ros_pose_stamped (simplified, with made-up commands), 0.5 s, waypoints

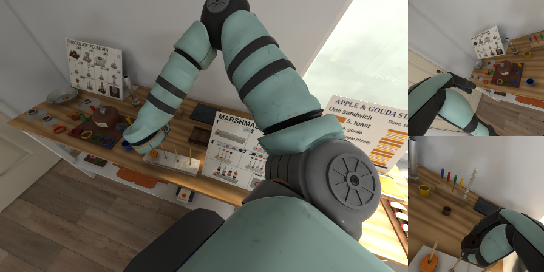R 453 -140 184, 30 14 -94, 42 -91 0, 21, tips 13 22 104, 17 55 105, 4 56 105. L 414 147 519, 0 0 -100, -100 0 0, 81, tips 13 10 103, 18 -89 104, 3 -90 105. Base. Head -39 47. Camera 108 -49 607, 46 -43 -78, -62 -78 7
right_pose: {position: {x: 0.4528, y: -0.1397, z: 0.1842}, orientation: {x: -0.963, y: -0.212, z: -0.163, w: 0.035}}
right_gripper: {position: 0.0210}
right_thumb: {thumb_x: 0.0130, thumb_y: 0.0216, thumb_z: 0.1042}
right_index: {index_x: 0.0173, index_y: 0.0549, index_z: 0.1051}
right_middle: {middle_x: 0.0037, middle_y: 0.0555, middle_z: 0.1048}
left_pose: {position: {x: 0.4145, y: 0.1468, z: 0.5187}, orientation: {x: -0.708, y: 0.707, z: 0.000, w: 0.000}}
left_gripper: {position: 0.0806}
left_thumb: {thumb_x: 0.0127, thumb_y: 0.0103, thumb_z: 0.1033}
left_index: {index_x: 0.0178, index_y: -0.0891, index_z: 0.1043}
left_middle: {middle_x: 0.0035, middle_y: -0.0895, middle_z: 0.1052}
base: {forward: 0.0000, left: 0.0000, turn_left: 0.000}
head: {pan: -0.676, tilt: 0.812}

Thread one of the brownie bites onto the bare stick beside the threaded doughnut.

right_pose: {position: {x: 0.4513, y: -0.1389, z: 0.1384}, orientation: {x: -0.963, y: -0.212, z: -0.163, w: 0.035}}
right_gripper: {position: 0.0061}
right_thumb: {thumb_x: 0.0138, thumb_y: 0.0316, thumb_z: 0.1015}
right_index: {index_x: 0.0171, index_y: 0.0485, index_z: 0.1035}
right_middle: {middle_x: 0.0038, middle_y: 0.0533, middle_z: 0.1041}
left_pose: {position: {x: 0.4143, y: 0.1464, z: 0.5188}, orientation: {x: -0.708, y: 0.707, z: 0.000, w: 0.001}}
base: {forward: -0.0001, left: -0.0002, turn_left: 0.000}
